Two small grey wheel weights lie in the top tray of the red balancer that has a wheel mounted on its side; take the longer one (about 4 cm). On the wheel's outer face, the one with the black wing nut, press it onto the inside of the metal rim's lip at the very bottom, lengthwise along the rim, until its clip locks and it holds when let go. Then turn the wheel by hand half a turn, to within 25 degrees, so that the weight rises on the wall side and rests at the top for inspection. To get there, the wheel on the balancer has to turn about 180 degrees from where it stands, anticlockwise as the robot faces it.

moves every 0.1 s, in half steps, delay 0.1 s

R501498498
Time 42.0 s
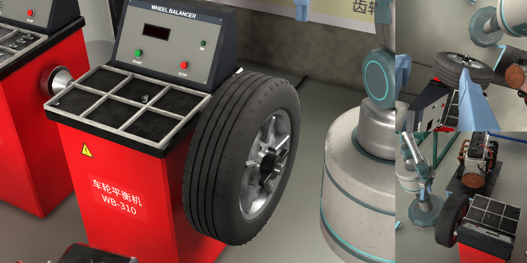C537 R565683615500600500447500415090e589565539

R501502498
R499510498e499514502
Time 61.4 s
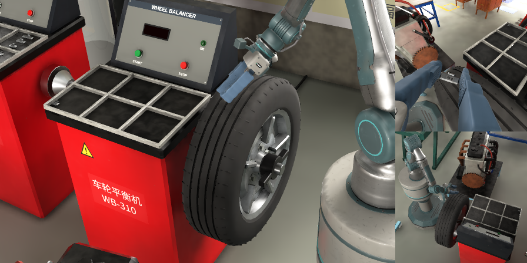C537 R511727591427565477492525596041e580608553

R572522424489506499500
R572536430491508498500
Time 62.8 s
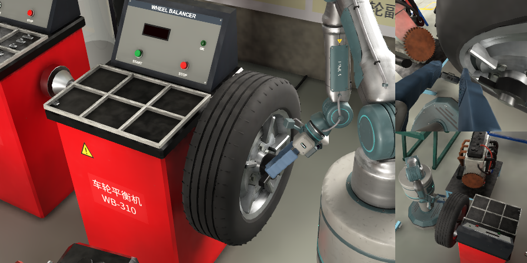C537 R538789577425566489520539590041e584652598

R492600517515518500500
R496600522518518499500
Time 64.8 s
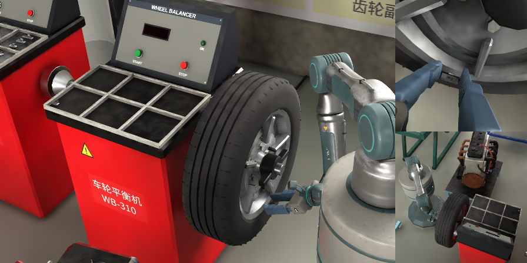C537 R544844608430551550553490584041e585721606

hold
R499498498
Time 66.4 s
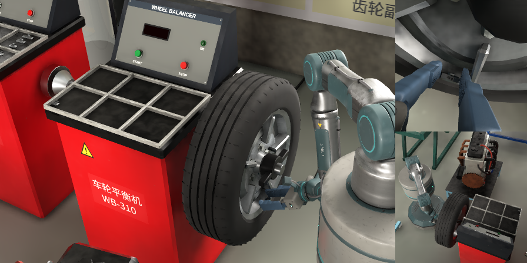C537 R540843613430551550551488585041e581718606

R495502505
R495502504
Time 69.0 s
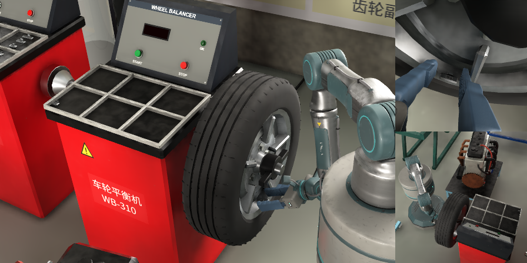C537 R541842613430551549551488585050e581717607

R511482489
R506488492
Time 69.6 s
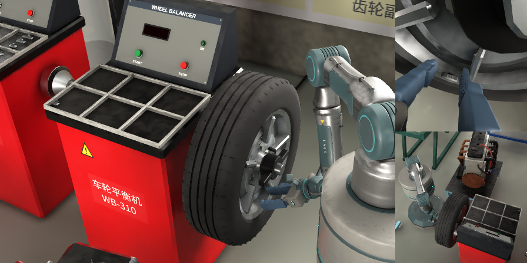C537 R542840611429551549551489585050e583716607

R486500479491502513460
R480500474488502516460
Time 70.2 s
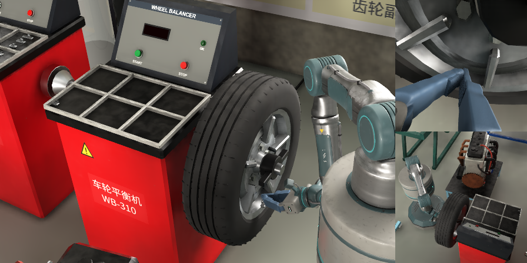C537 R536841603421543544553509585000e581724605

R484506486494500510500
R486512494497500505500
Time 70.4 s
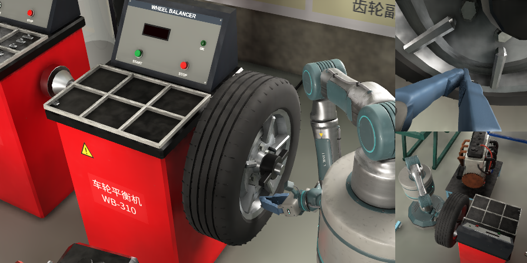C537 R534842602419540543552514584000e579726604

R493514496
R500512500
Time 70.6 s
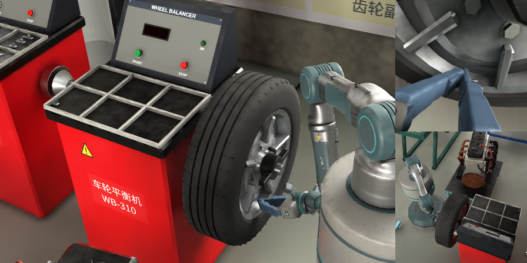C537 R533844601419540543552515584000e578728603

R502508501
R503502503
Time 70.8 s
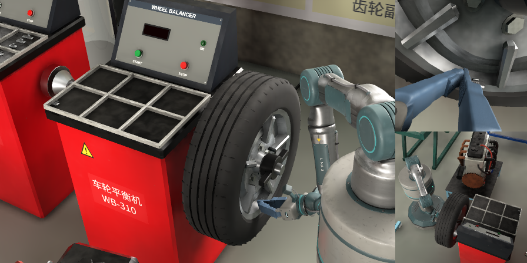C537 R533845602419540543552515584000e579729603

R504500505
R505498509
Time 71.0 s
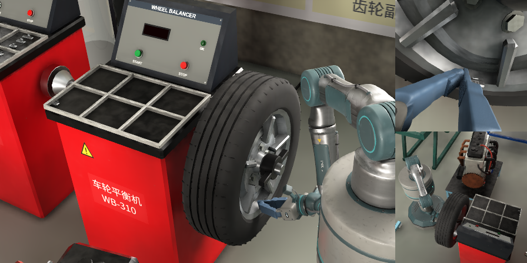C537 R533845602419540543552514584000e579729603

R505498509
R504496507
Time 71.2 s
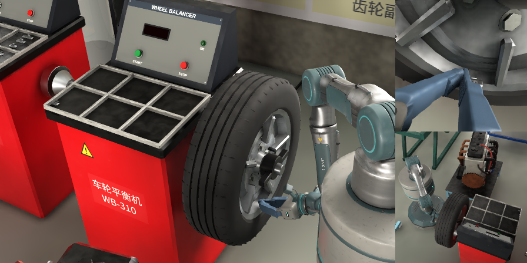C537 R534846603419540543552514584000e580729603

hold
hold
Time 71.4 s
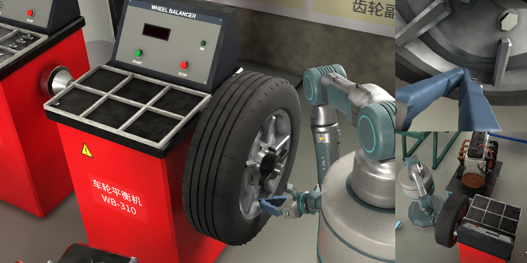C537 R534845604419540543552514584000e581729604

R499494496
R498492494
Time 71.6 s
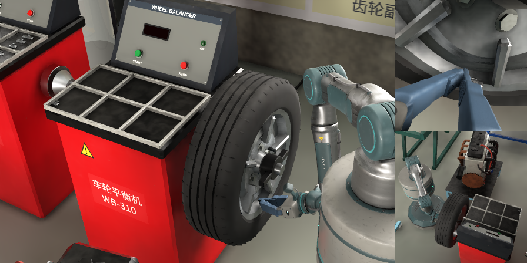C537 R534845604419540543552514584000e581728604

R499486498
R501482502
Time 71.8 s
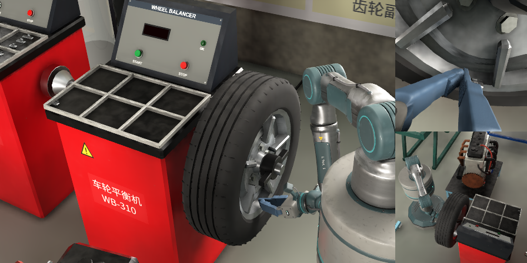C537 R534844604419540543552514584000e580727604

R507484509
R513492517
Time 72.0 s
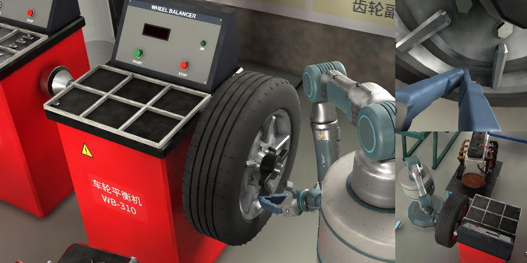C537 R534842604419540543552514584000e581726604

R515496523
R513500523
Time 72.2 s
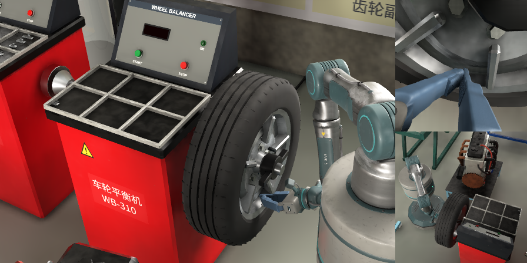C537 R536842607419540543552514584000e584725605

R509506516
R506508507
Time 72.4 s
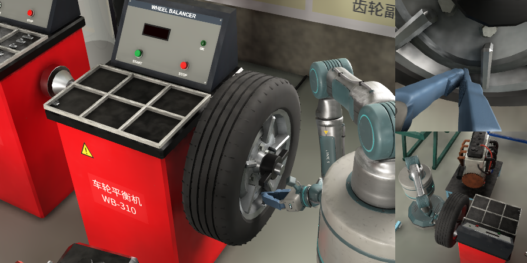C537 R537843609419540543552514584000e586725605

R502512499
R500514500
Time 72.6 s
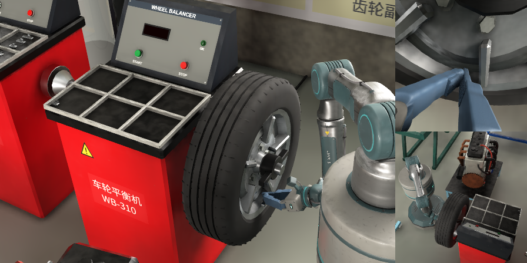C537 R537844609419539543552514584000e586726605

R500520500
R499526498
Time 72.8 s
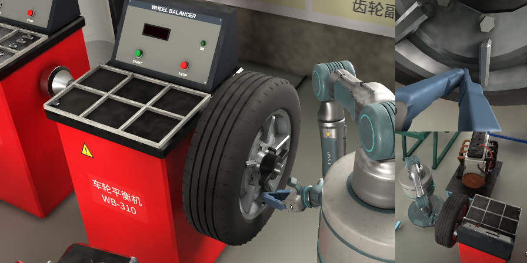C537 R537844610418538544552514584000e587727605

R498528499
R497526497
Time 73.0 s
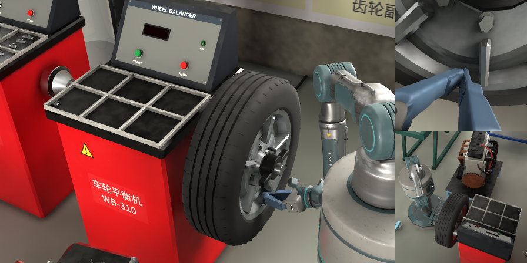C537 R538844610418537544552514585000e587728605

R496520495
R496512495
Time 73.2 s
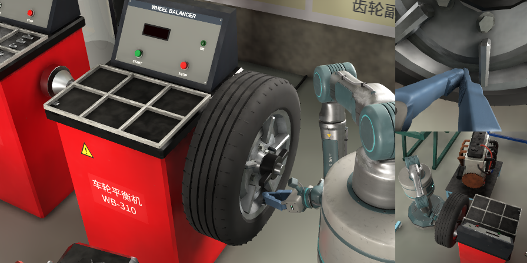C537 R538844610418537544552513584000e587728605

R496502495
R496494495
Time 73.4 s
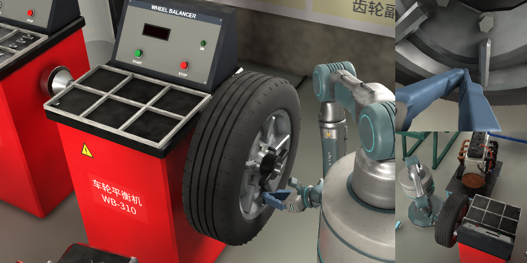C537 R537844610419538544552514584000e587727605

R499490496
R499486496
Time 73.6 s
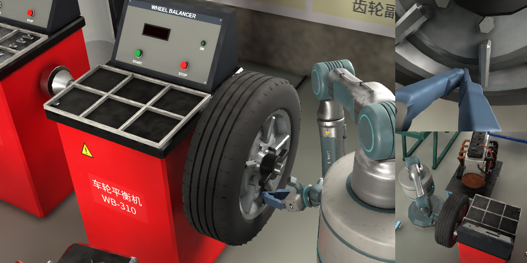C537 R537843610419540543552514584000e586725605

R499488498
hold
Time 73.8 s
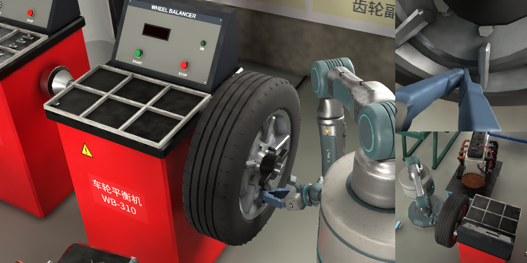C537 R537842609419540543552514584000e586724606

hold
hold
R498496501507502504500
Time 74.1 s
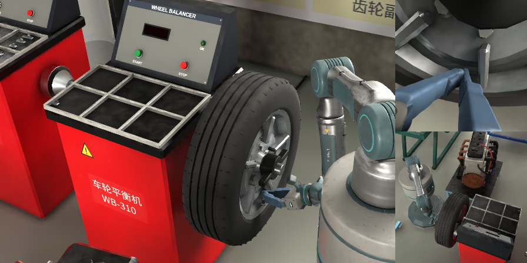C537 R537842609419540543552514584000e586724606

R497494503517502508500
R495494505522502511500
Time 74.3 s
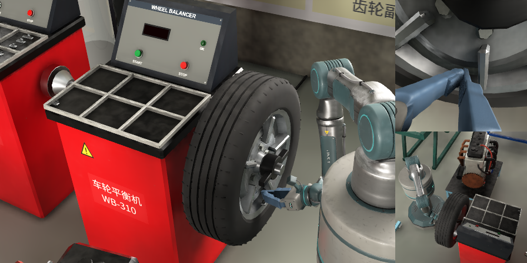C537 R536842610418535546552511584000e586727605

R496492507524502512500
R495494505524502510500
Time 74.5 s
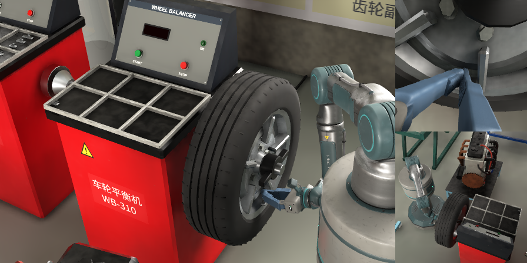C537 R536841611417527549553506585000e586731603

R497494505519502509500
R502496508
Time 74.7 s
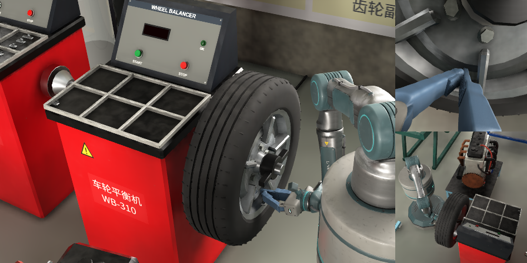C537 R535841612417521552553501585000e586735602

R508498512503500503500
R511496518502500501500
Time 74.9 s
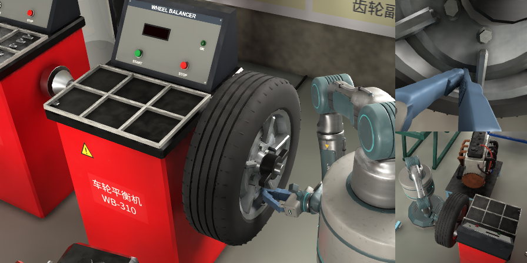C537 R536841613417519552553500585000e587736602

R514494521
R516492529
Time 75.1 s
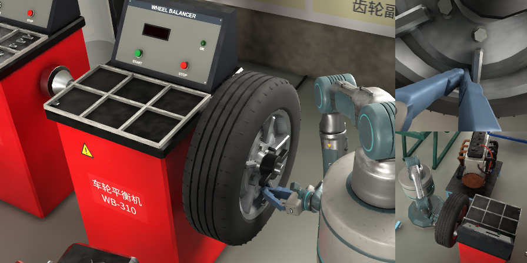C537 R537841615416519551552500585000e589735602

R523488539
R529482552502502501500
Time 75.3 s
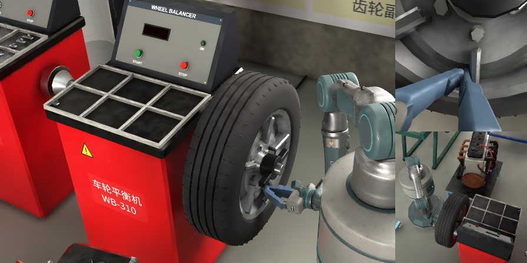C537 R539840617416519551552500585000e592734603

R533478557
R530474554501502502500
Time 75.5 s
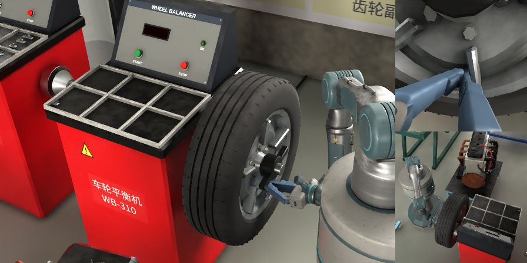C537 R542838623416518552552500585000e596732604

R526468547501502502500
R523464537501502502500
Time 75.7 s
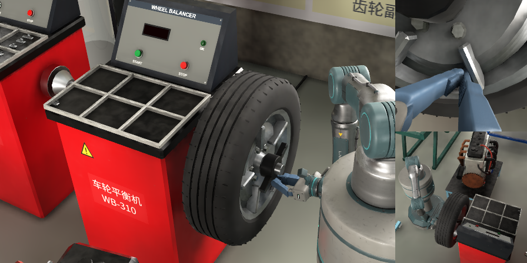C537 R545835628417518552553500585000e599729605

R520460534
R519458530502500501500
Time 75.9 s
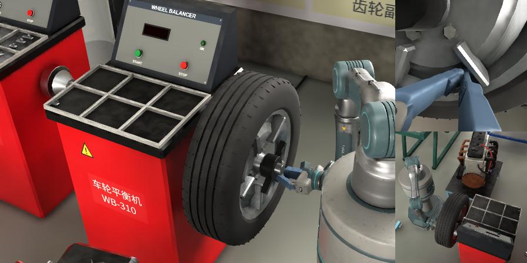C537 R548831632417517553553500585000e602725606

R516456529
R515454525501500502500
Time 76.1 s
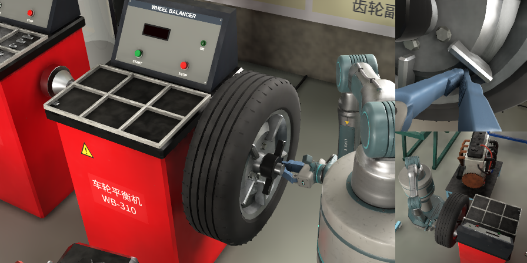C537 R550827635416516552553500585000e604721607

R514450519501500502500
R511448516
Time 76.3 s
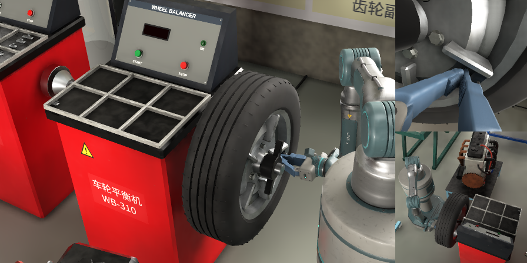C537 R551822638416516552553500585000e605716608

R506446513501500502500
R505446509
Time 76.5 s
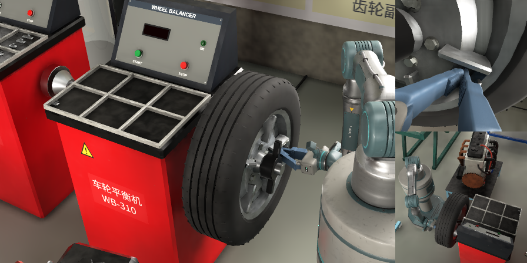C537 R552816639416516553553500585000e606710609

R504444505503500503500
R502444499
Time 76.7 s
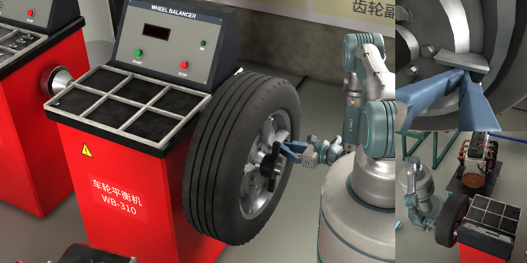C537 R552810640416515553553500585000e606705609

R499444496
R496438495
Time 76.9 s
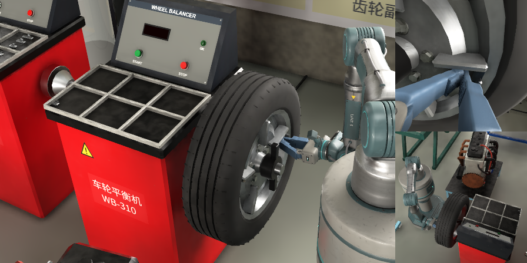C537 R552805640416515553553500585000e606700610

R495438491
R492440488
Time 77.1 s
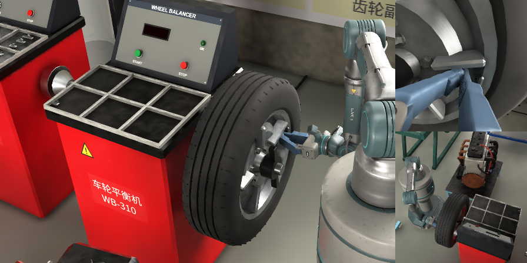C537 R552799639416514553553500585000e606694610

R489448482
R488454479
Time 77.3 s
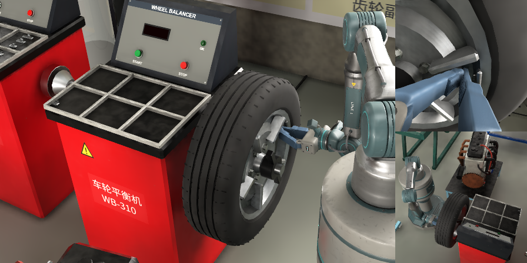C537 R551793637416514553554500584000e605689609

R487458475
R484462473
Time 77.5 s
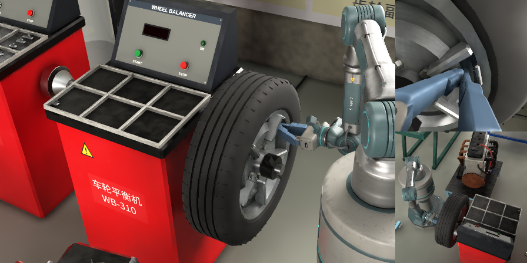C537 R549789635416514553553500585000e603684609

R484464473
R484468471
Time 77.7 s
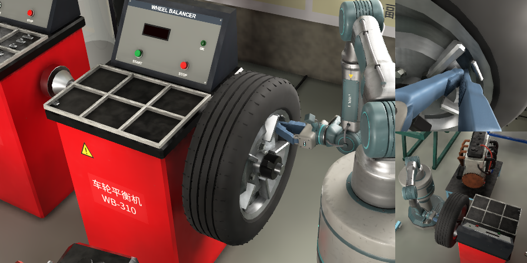C537 R547785632416514553553500584000e601681609

R484470471
R486476471
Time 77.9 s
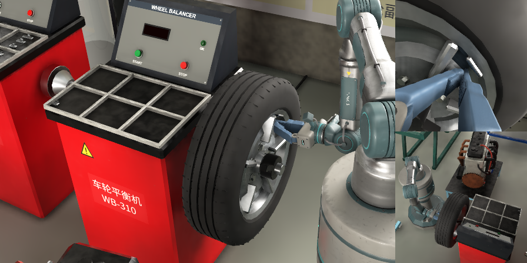C537 R545782629416514553553500585000e599678608

R486478471
R484482471
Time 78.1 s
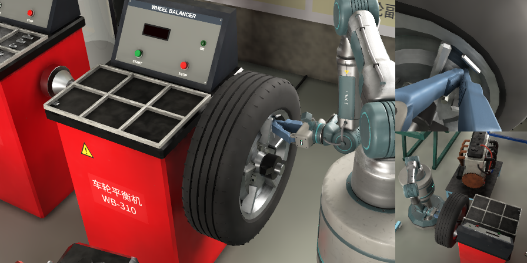C537 R544780626416514553553500585000e597677608

R484484473
R487486475
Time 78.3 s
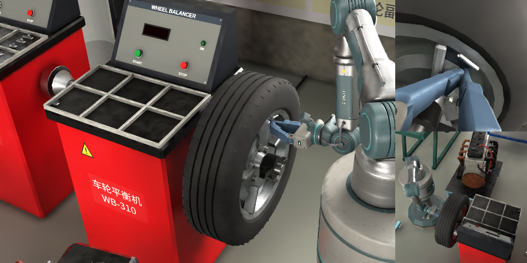C537 R542778624416514553553500585000e595676608

R487486475
R487488477500500500500
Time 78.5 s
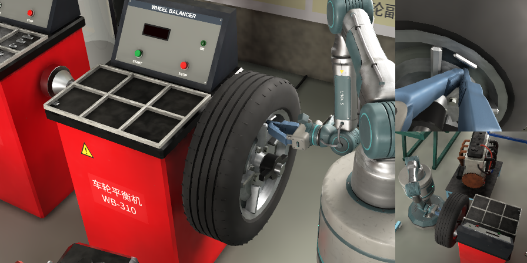C537 R540777621416514553553500585000e593675607

R488492479
R490494478
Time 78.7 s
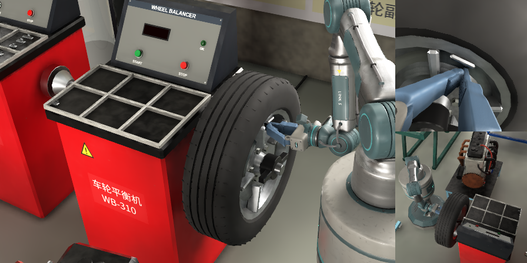C537 R539776619416514553553500585000e591675607

R490494480
R491494482
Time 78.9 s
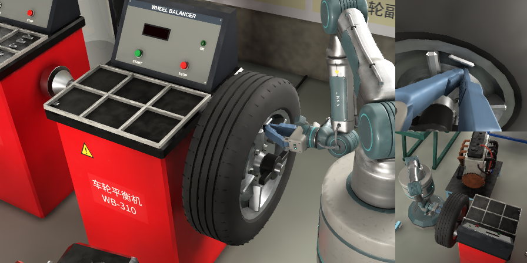C537 R538776617416514553553500585000e589675607

R491496484
R494498485
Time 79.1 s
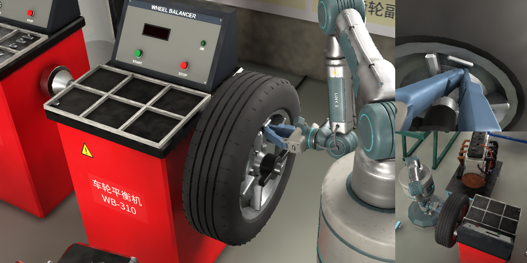C537 R537776615416514553553500585000e588675607

R494496487
R495496489
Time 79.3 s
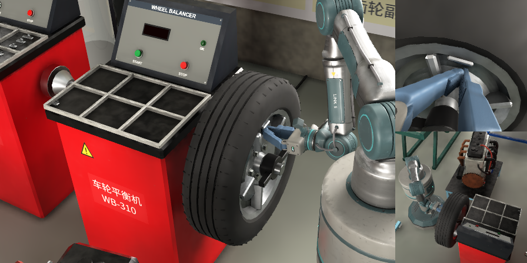C537 R536776614416514553553500585000e587676607

R495496491
hold
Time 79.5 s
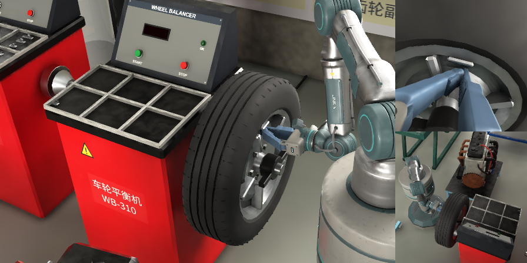C537 R535776613416514553553500585000e586676607

R498498494
hold
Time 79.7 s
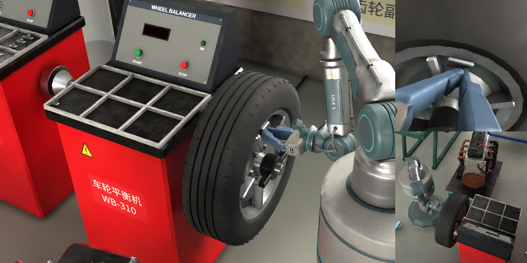C537 R535776613416514553553500585000e585676607

hold
hold
R523498487
